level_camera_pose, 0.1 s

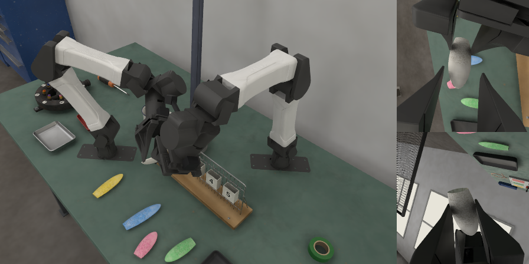R -122 613 555, 11 37 -92, 82 49 29, 33. L -82 570 531, -51 86 8, 82 46 34, 51. Camera 1633, 1 68 73, 100 -1 0
R470653389511537408582549529033 L480642383449586508582546534051

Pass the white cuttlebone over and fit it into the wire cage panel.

R470653389511537408582549529032 L478644382448585508581546535052
